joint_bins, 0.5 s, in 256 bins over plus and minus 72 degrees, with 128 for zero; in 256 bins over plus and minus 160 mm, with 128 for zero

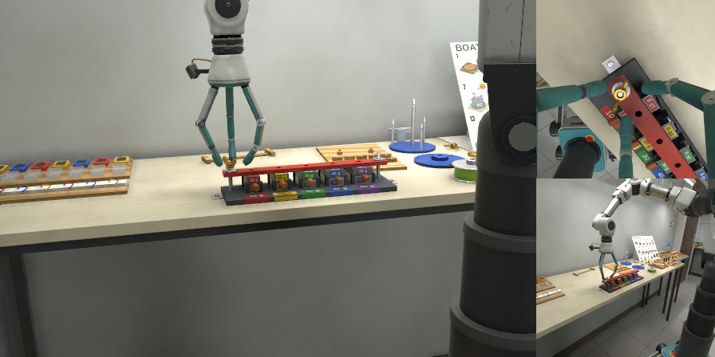R joints -63 144 24 94 -63 42 -25, 514 -252 77, 0 1 -100, -53 -85 0, 45, tips 0 -31 199, 24 14 200, -23 14 200. Torso joints 419. Base. Camera 25 737 342, 37 -89 -27, -92 -38 -3

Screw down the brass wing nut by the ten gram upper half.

128 125 128 125 129 130 122 71 128 129 128 128 128 128 128 128 128 128 128 128 128
